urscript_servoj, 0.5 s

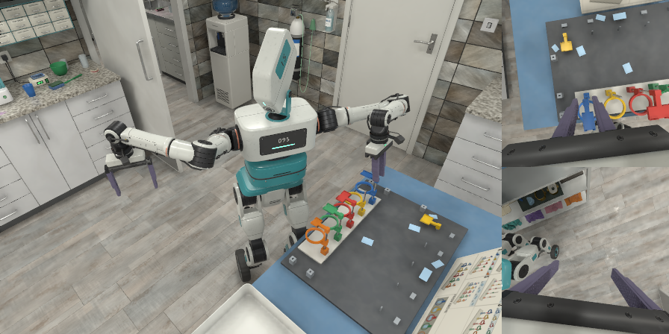R joints 117 16 67 97 62 100 59, 170 -604 235, 0 0 -100, 0 -100 0, 128. L joints 130 76 -102 129 -77 104 -98, 346 338 180, 17 10 -98, 50 -87 -1, 34. Torso joints 326. Base. Camera 1174 -387 1079, -75 18 -64, 27 96 -5
servoj([2.0486, 0.2742, 1.1708, 1.7009, 1.0748, 1.7433, 1.0289]) # right
rq_move(0) # right
servoj([2.2703, 1.3305, -1.7735, 2.2487, -1.3366, 1.8170, -1.7134]) # left
rq_move(186) # left
set_torso([0.326])
set_base([0.000, 0.000, 0.0000])

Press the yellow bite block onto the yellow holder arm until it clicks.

servoj([2.2301, 1.2970, -1.8472, 1.9616, -1.4130, 1.7810, -1.9768]) # left
set_base([0.000, 0.000, 0.0001])
